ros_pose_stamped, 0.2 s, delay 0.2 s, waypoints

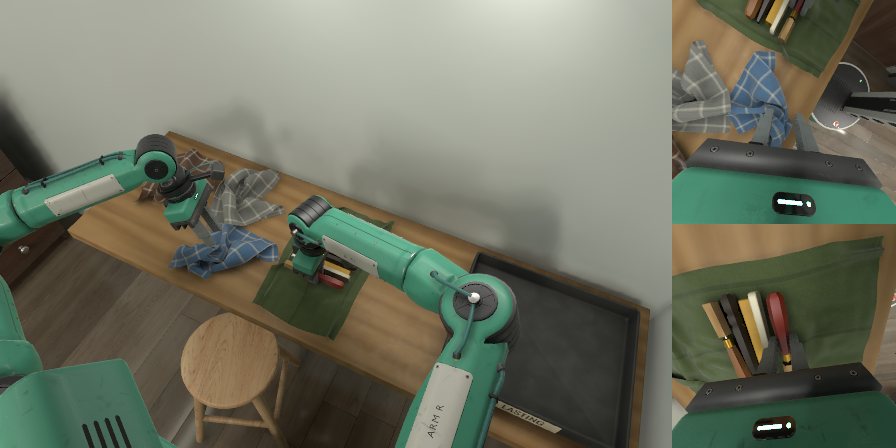R 590 84 19, 0 -1 -100, -100 -2 0, 17. L 528 299 122, 1 -35 -94, -94 -33 11, 31. Base. Camera 133 -191 927, 53 26 -80, 44 -90 0
right_pose: {position: {x: 0.5904, y: 0.0835, z: 0.0189}, orientation: {x: 0.715, y: -0.700, z: 0.004, w: 0.001}}
right_gripper: {position: 0.0170}
left_pose: {position: {x: 0.5282, y: 0.2993, z: 0.1215}, orientation: {x: 0.807, y: -0.563, z: 0.105, w: 0.142}}
left_gripper: {position: 0.0312}
base: {forward: 0.0000, left: 0.0000, turn_left: 0.000}

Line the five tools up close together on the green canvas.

right_pose: {position: {x: 0.5904, y: 0.0835, z: 0.0190}, orientation: {x: 0.715, y: -0.700, z: 0.004, w: 0.001}}
right_gripper: {position: 0.0270}
left_pose: {position: {x: 0.5282, y: 0.2990, z: 0.1213}, orientation: {x: 0.811, y: -0.558, z: 0.105, w: 0.141}}
base: {forward: 0.0003, left: -0.0010, turn_left: 0.000}
